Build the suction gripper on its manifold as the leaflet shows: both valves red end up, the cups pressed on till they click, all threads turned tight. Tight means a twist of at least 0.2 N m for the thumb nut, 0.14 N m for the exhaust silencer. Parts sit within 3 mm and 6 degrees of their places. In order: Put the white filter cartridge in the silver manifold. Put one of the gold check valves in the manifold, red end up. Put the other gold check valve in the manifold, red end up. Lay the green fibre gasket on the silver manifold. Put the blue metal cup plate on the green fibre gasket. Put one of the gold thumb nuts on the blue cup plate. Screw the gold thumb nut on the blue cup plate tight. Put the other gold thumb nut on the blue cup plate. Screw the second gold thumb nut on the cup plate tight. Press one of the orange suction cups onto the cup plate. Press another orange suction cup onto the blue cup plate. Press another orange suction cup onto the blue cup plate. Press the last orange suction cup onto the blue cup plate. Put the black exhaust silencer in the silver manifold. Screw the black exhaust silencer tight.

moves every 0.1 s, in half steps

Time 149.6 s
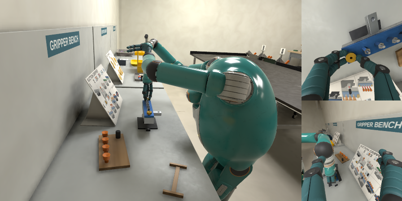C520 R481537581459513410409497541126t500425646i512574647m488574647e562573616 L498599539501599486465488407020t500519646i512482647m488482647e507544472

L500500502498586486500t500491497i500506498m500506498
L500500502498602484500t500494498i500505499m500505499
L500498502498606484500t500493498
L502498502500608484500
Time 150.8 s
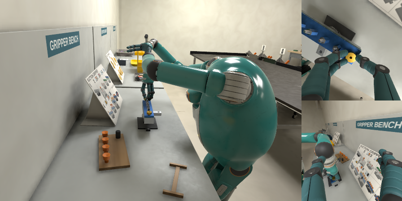C520 R481537581459513410409497541126t500425646i512574647m488574647e563573616 L498599539501599486455513588017t500517645i512483646m488483646e507544474

L502500498500608484500e498508500
L502502498500606482500
L502502498498606484500
L502500498498606484500
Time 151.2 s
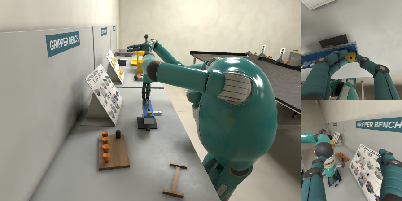C520 R481537581459513410409497541126t500425646i512574647m488574647e563573616 L499599540501599486533512594017t500517645i512483646m488483646e507544473

L502502496498608484500
L500502496498608484500
L500500496498606484500
L500500498498606482500
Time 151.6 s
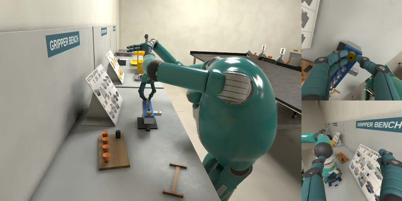C520 R481537581459513410409497541126t500425646i512574647m488574647e562573616 L499599539501599486591505542017t500517645i512484646m488483646e507544473

L500502498498606482500
L500502498500606484500
L500500498500606484500
L500502498500608482500
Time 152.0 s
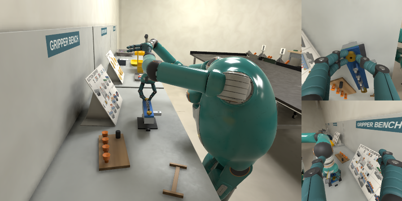C520 R481537581459513410409497541126t500425646i512574647m488574647e562573616 L499599539501599486593494465017t500517645i512484646m488484646e507544473

L500502498498608482500
L500502498498606484500
L500502498498598484500
L500502498499562490500
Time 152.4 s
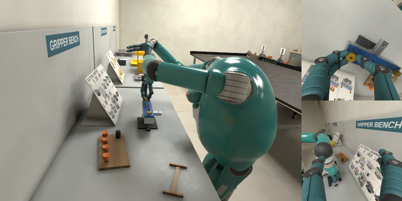C520 R481537581459513410409497541126t500425646i512574647m488574647e562573616 L499599539501599486541487410017t500518646i512484646m488484645e507544473

L500502500500524496500t500490496i500504499m500505499
hold
hold
L500498500500496500500t500492497i500503499m500503499
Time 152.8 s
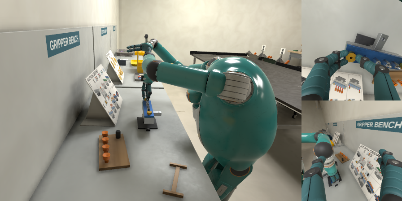C520 R481537581459513410409497541126t500425646i512574647m488574647e562573616 L499599539501599486530487406017t500518646i512484646m488484645e507544473

L500496500500488500500t500497499i500501500m500501500
L500496500499452506500t500501500i500499500m500499500e500504502
L500496500500414514500t500503500i500498500m500498500
L500496500500396516500t500504500i500497500m500497500
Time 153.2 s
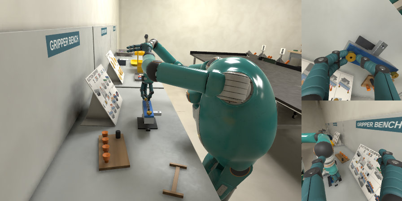C520 R481537581459513410409497541126t500425646i512574647m488574647e562574616 L499599539501599486561488422020t500519646i512483646m488482646e507544473

L500496500500392516500t500504500i500497500
L500498500500392516500i500498500
L500500502500392518500t500502500
L500500502500392518500i500498500m500499500
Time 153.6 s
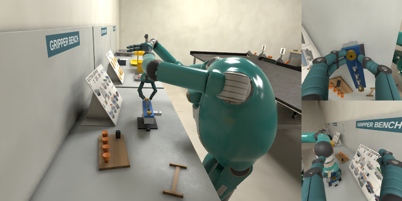C520 R481537581459513410409497541126t500425646i512574647m488574647e562573616 L499598539501599486599497490026t500523646i512480646m488480646e507543473

L500500502500392516500
L500500500500394516500m500498501
L500502500500394516500
L500502500500392518500e500506500
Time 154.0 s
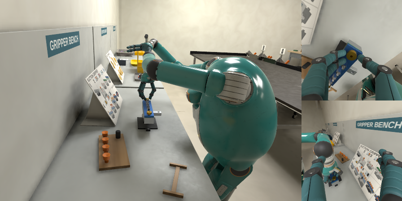C520 R481537581459513410409497541126t500425646i512574647m488574647e562573616 L499598539502599486576508564028t500523646i512478646m488478647e507543473

L500500502500392518500
L500500502500394516500i500499501
L498500500502394516500
L498500500500392518500
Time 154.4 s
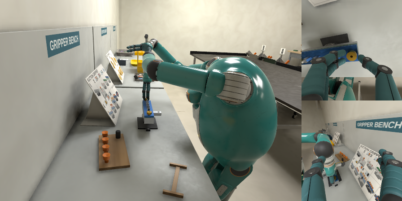C520 R481537581459513410409497541126t500425646i512574647m488574647e562573616 L499598539502599486506514599029t500523646i512477647m488478647e507543474

L498500500500392518500
L500500500500392516500
L500500498500392516500
L500500498500392516500
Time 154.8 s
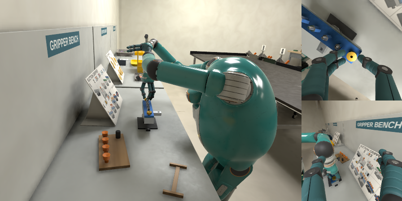C520 R481537581459513410409497541126t500425646i512574647m488574647e562573616 L498598539501599486431512572029t500523646i512477647m488478647e507543474

L500500498500394518500
L500502498500394518500
L500502500502392516500
L500502500502392516500e498508498
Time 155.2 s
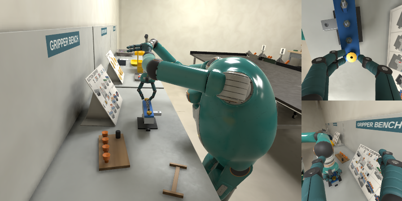C520 R481537581459513410409497541126t500425646i512574647m488574647e562573616 L498598539501599486400501501029t500523646i512477647m488478647e507543473

L500502498500392516500
L500504498500392516500
L500502500500392518500
L500502500500394516500
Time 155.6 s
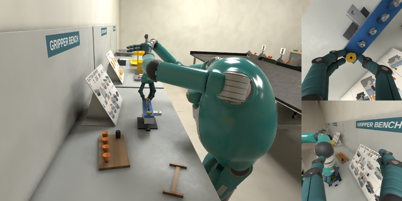C520 R481537581459513410409497541126t500425646i512574647m488574647e562573616 L498599539501599486431491428029t500523646i512477647m488478647e507543473

L502502500500400514500
L500502500501436510500
hold
hold
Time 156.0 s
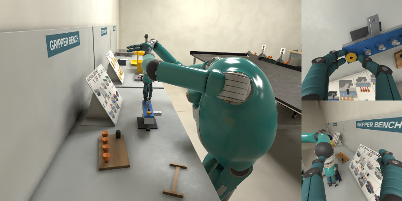C520 R481537581459513410409497541126t500425646i512574647m488574647e562573616 L498599539501599486472487405029t500523646i512477647m488478647e507543473

hold
Lt500494500i500506500m500506500
L500500500500504498500
L500500500500508498500i500506500m500506500
L500502500500514498500t500497499i500503499m500503499
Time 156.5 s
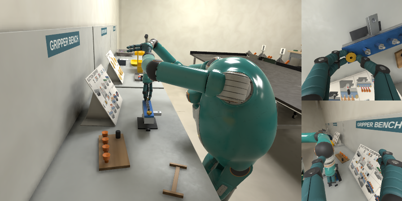C520 R481537581459513410409497541126t500425646i512574647m488574647e562573616 L498599539502599486469487406020t500519646i512482647m488482647e507543473

L500502500499548494500t500494497i500504498m500505498
L500502500499586488500t500492496i500505497m500506497
L500500500500604484500t500492497i500505498m500506498
L500500500500606482500m500506498
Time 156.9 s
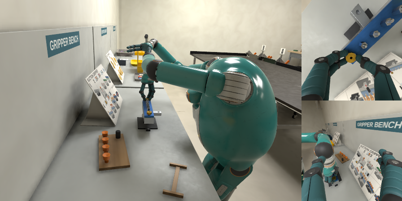C520 R481537581459513410409497541126t500425646i512574647m488574647e562574616 L498600539501599486425492435018t500518645i512483646m488483646e507543473

L500500500500606482500
L502500502498608484500m500507498
L502500502500608484500t500492497i500505498
L502500502500608484500
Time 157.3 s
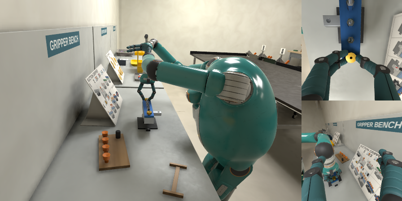C520 R481537581459513410409497541126t500425646i512574647m488574647e562573616 L498600539501599486400502508018t500518645i512484646m488483647e507543473

L502500500500606484500
L502500500498606484500
L502500500498608482500
L504500500498608482500
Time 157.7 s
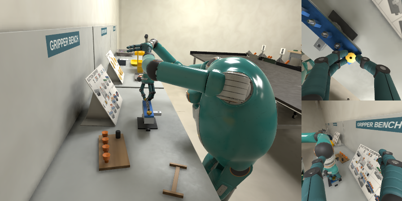C520 R481537581459513410409497541126t500425646i512574647m488574647e562573616 L498600539501599486437512577017t500517644i512483646m488483647e507543474

L504500500500606482500
L504500498500608482500
L504500498498608484500
L502500498498606484500e500508500
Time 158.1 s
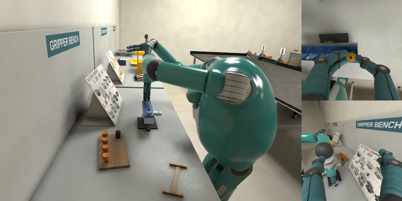C520 R481537581459513410409497541126t500425646i512574647m488574647e562574616 L499599540501599486513513598017t500517644i512483646m488483647e507543473

L502500498498606484500
L502502496498608484500
L502500496498608484500t500493498i500506498m500508497
L500500498498606482500
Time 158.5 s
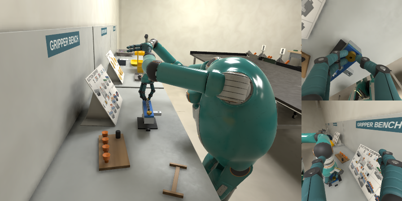C520 R481537581459513410409497541126t500425646i512574647m488574647e562574616 L499599539501599486580508559017t500517644i512483646m488483647e507544473

L500502498500606482500
L500502498500608484500
L500500498500608484500t500495499i500502500m500505498
L500500498498606484500t500494498i500503500
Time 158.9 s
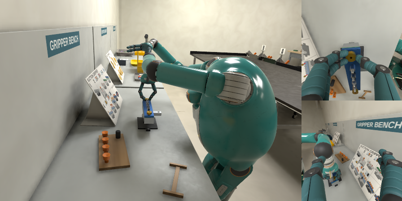C520 R481537581459513410409497541126t500425646i512574647m488574647e562574616 L499599539501599486599497484017t500518645i512484645m488484646e507544473

L500502498498606482500t500495498i500502500
L500502498500608482500
L500502498500608482500t500494498
L500502500498600484500t500493497i500504499
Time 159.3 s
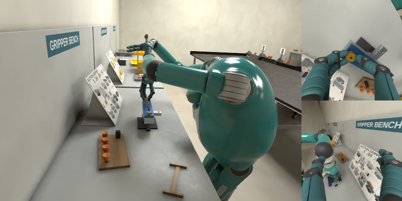C520 R481537581459513410409497541126t500425646i512574647m488574647e562574616 L499599539501599486556488418018t500518645i512483646m488484646e506544473

L500502500499562490500t500492497m500506498
L500502500500522496500t500491497i500505499
hold
hold
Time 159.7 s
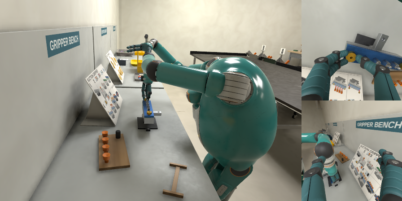C520 R481537581459513410409497541126t500425646i512574647m488574647e562574616 L499599539501599486531486406017t500518645i512484646m488484645e507544473

L502498500500498500500t500493498i500503499m500504499
L502496500500488502500t500498500i500501500m500501500
L502496500499452508500t500501500i500499500m500499500
L502496500500414514500t500503500i500498500m500498500
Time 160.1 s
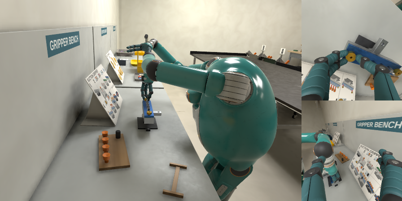C520 R481537581459513410409497541126t500425646i512574647m488574647e562574616 L499599539501599486553487416019t500518645i512483646m488482646e507544473

L500498500500394516500t500504500i500497500m500498500
L498502500502392516500t500504500i500497500m500498500e500508500
L500504500506392515500i500497500
L500504500510392515500m500498500
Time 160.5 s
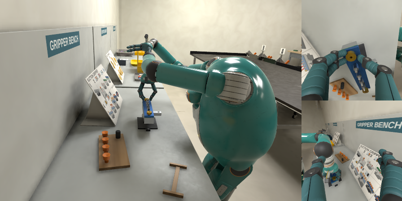C520 R481537581459513410409497541126t500425646i512574647m488574647e562573616 L499599539501599488598497481026t500523645i512479646m488480646e506544472

L500504500512392513500t500501500i500498500m500498500
L500504500513392511500t500501500m500498500
L498504500513390509500i500499500
L500504498513398505500t500501500
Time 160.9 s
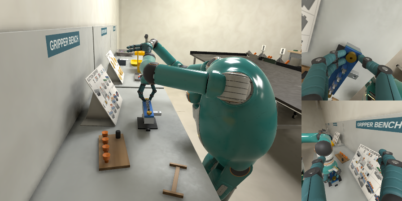C520 R481537581459513410409497541126t500425646i512574647m488574647e562573616 L499600539501600497582501557029t500523645i512478646m488478646e503546467

L500502498508436503500m500499500
L500500500502476502500
Li500499500
hold
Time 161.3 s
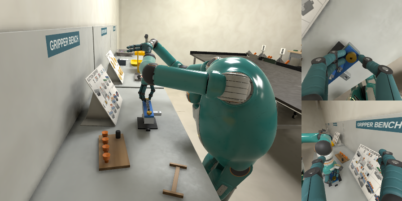C520 R481537581459513410409497541126t500425646i512574647m488574647e562573616 L499600539500600499569500572030t500524646i512477646m488477646e502546465

Lt500496500i500503500m500504500
Lt500495500i500504500
L500498502500502500500t500495500m500505500
L500498502500504500500t500495500i500504500m500505500
L500500500500508500500t500500499i500504500m500505500
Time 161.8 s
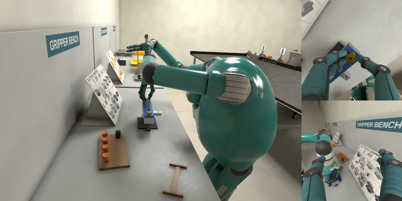C520 R481537581459513410409497541126t500425646i512574647m488574647e562573616 L499600539500600499570500571021t500519646i512481646m488481647e503546465

L500500500500524500500t500501500i500504500m500499500
L500500500500544498500t500493498i500504499m500504499
L500500500500554498500t500480492i500512495m500512495
L500500500500556498500t500472486i500520491m500521491
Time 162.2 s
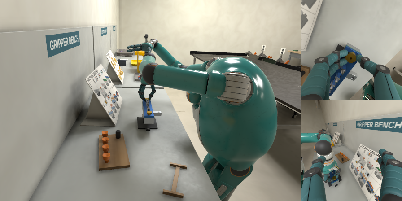C520 R481537581459513410409497541126t500425646i512574647m488574647e562573616 L499600539500600500587500549017t500517645i512483646m488483646e502546465

L500500498500556500500t500479490i500515494m500517493
L498498498500556500500i500515494m500518493
L498498498500556500500t500478490i500516494m500519493
L498498500498556498500t500476488i500517493m500520492
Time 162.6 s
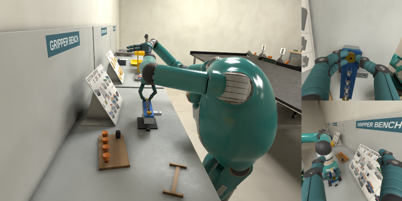C520 R481537581459513410409497541126t500425646i512574647m488574647e562573616 L499600539500600500600500509015t500516645i512485645m488484646e502546465

L498498500498556498500t500473486i500519492m500522490
L498498500500556500500t500471484i500521491m500523489
L498498500500556500500
L498498500500552500500i500520491
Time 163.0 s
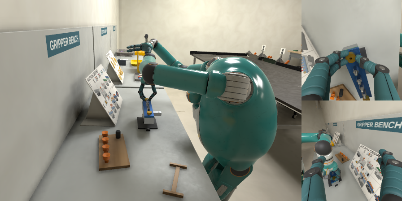C520 R481537581459513410409497541126t500425646i512574647m488574647e562573616 L499600539500600500595500468014t500516645i512485645m488484646e502545465

L498498500500534500500
hold
hold
hold
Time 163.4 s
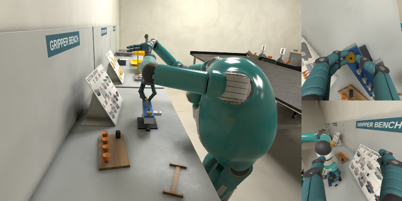C520 R481537581459513410409497541126t500425646i512574647m488574647e562573616 L499600539500600500589500454014t500516645i512485645m488484646e502545464

L498498500500520498500
L498498500500540498500
L498498500500548500500
L498498500500550500500
